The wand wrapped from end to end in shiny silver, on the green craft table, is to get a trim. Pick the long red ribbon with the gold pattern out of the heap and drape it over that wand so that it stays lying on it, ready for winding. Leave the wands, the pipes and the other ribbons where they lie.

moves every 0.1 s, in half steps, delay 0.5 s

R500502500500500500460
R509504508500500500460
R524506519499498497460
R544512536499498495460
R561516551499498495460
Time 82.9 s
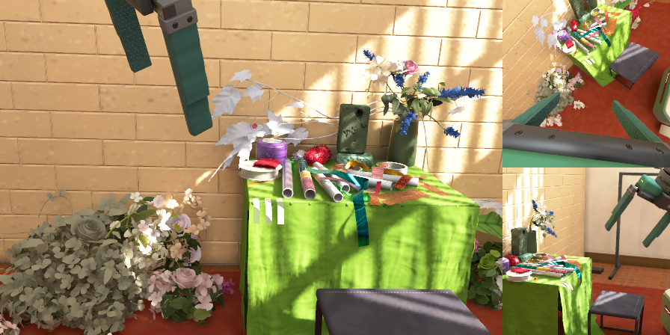C516 R481517362510582556560540431128e570446310

R573518561498496492475
R582520566499494490500
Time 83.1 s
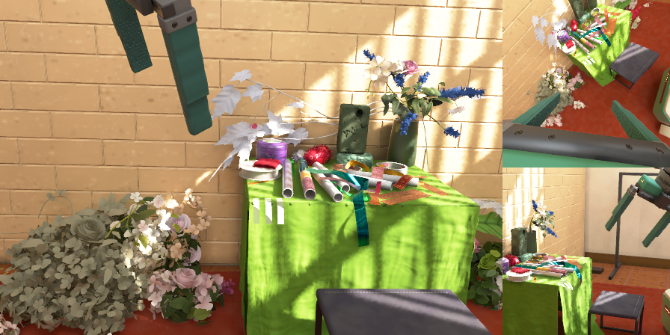C516 R482517362510582556560540431094e570446310

R584522570499494490500
R586522571497496489500
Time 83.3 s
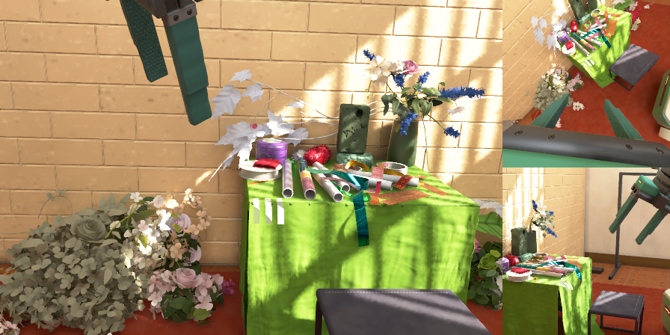C516 R486518366511583555562538431056e573446310

R586522571497496489500
R583524571497494489500
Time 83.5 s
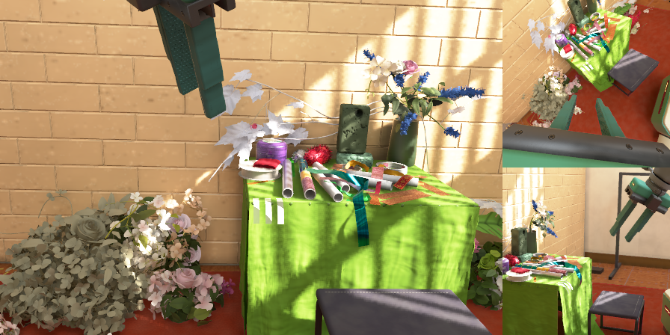C516 R494520372513583555563536431031e577446308

R586524571498494487500
R584524570497494486500
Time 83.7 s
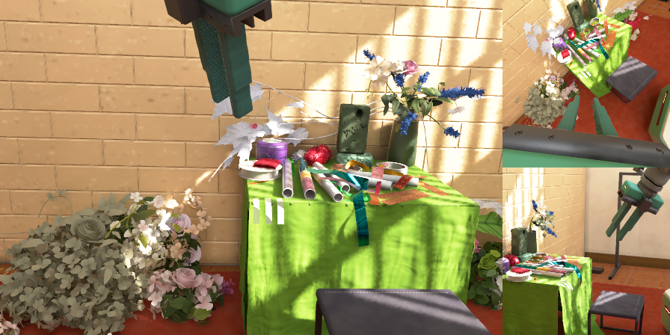C516 R503522380515583554566533433031e582445307

R584524570497494486500
R583526571498494487500e506500509
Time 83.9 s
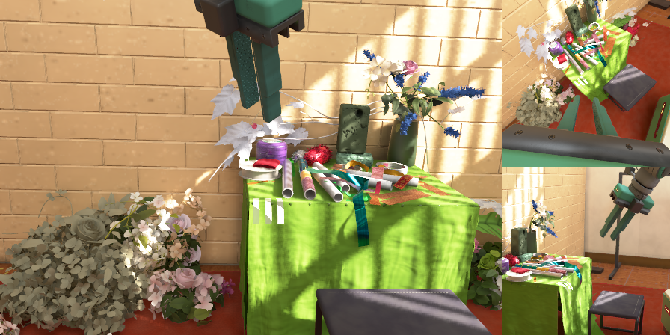C516 R512524387517583553569529433031e584445306

R583528571498494487500
R581528570498494487500
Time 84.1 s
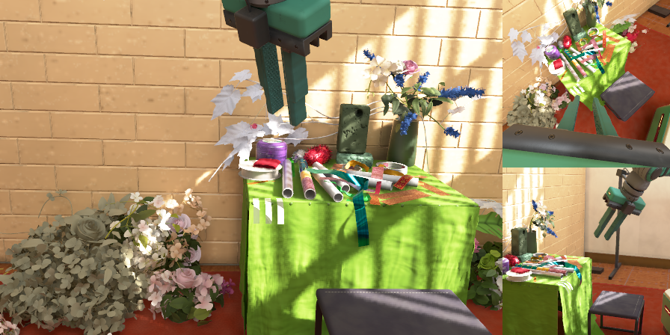C516 R521526395520583553571525435031e586445306

R580528569497494489500
R582532569497494489500
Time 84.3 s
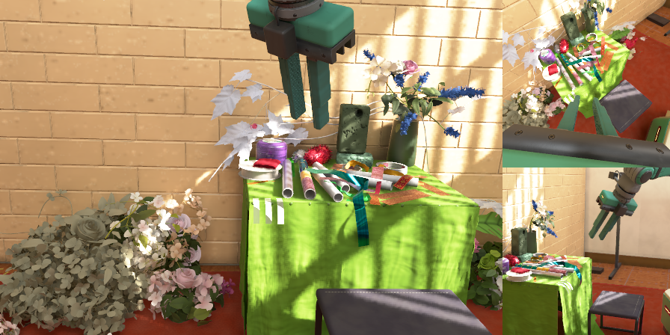C516 R530529402523582552574520436031e586445306

R582534569497494489500
R580536569498494487500
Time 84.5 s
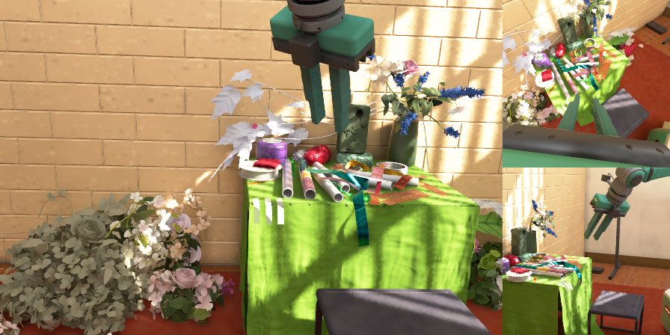C516 R539532410525582552576516437031e586445307

R579538571500494488500
R577544570499496490500
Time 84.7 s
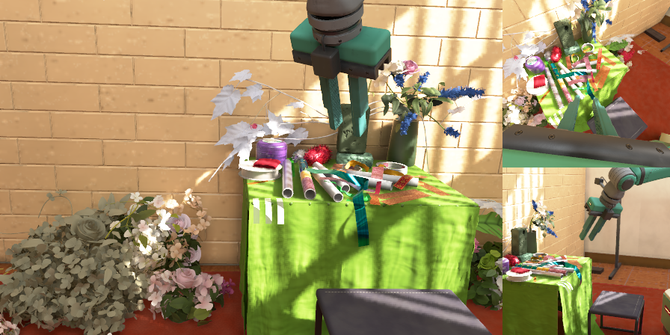C516 R548534417528581551578512439031e585445309

R569548563500496493500
R556548555500496496500
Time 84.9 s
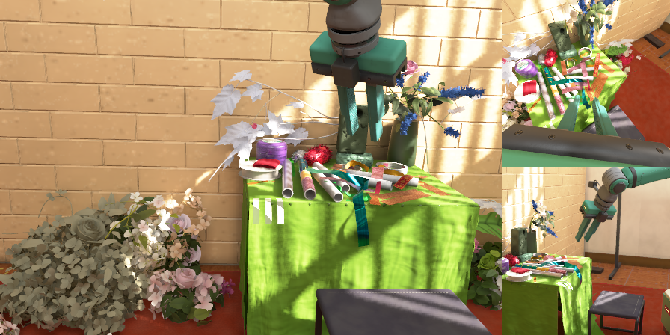C516 R557538425530581551580508440031e582446311

R542544542500498496500
R525538529
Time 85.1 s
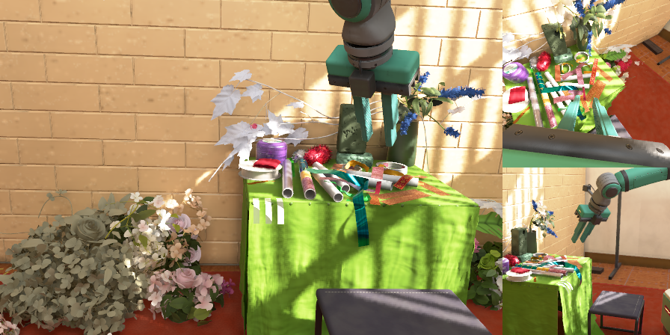C516 R565542432532580551581504442031e577446314

R511526513
R504512505
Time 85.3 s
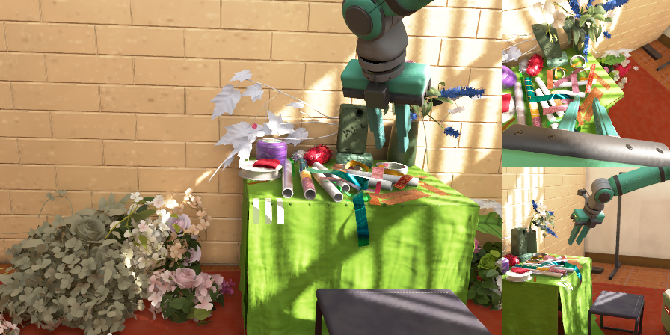C516 R573547439534579551582501443031e569446319

hold
R499502502
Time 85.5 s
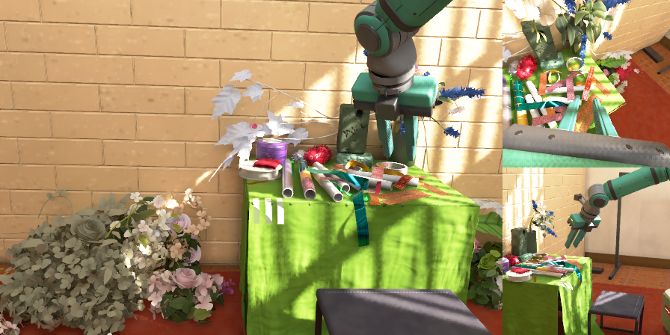C516 R578552444534579551583500444031e563446325

hold
R501512505
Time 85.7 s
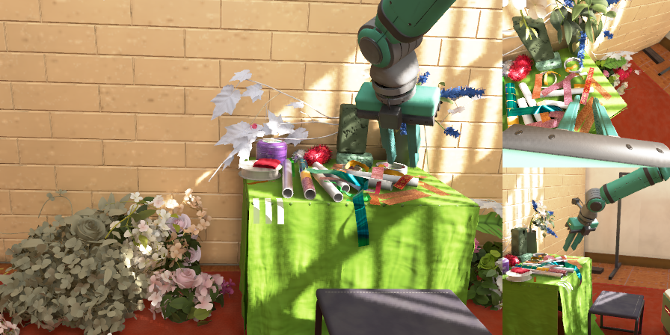C516 R579554445535579551583500444031e560445329

R504526509
R507540516
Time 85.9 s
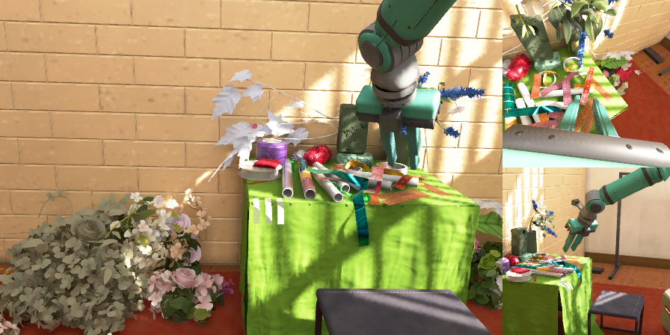C516 R580555445535579551583500444031e559445329

R510548518
R506544518
R506536513
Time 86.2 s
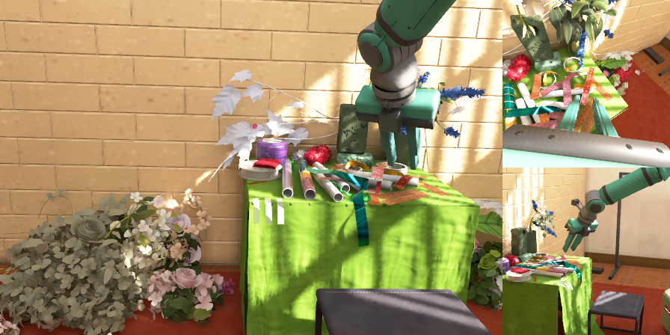C516 R580555446535579551583500444031e559445330

R504524509
hold
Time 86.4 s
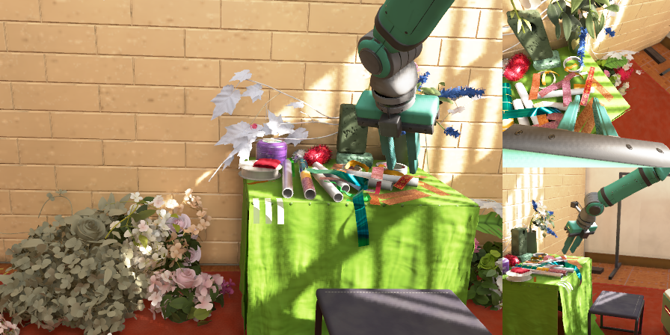C516 R581559447535579551583500444031e556443335

hold
hold
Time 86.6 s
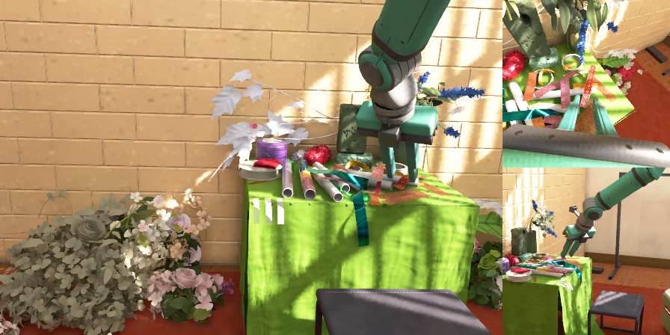C516 R581564449535579551583500444031e553441343

hold
hold
